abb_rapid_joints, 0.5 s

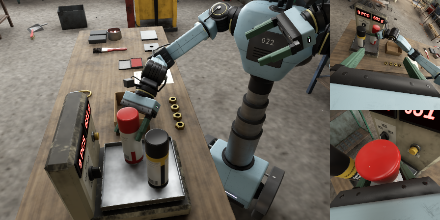R joints 55 30 -42 88 -150 67 30, 669 -204 189, 79 12 -60, 14 -99 -1, 67. L joints 71 20 -25 126 -108 98 37, 393 36 433, 48 -72 -51, -76 -62 16, 110. Torso joints 278. Camera 1009 189 705, -62 -46 -64, -60 80 0
T_ROB_R: MoveAbsJ [55.0,29.5,-41.8,88.1,-149.6,67.1,30.1], vmax, fine, tool0;
T_ROB_R: g_MoveTo 66.9;
T_ROB_L: MoveAbsJ [71.4,20.1,-24.8,126.4,-108.2,98.0,37.2], vmax, fine, tool0;
T_ROB_L: g_MoveTo 110.0;
Set_torso [277.9];

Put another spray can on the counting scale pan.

T_ROB_R: MoveAbsJ [55.2,29.3,-42.0,87.8,-149.8,67.6,30.4], vmax, fine, tool0;
T_ROB_R: g_MoveTo 97.7;
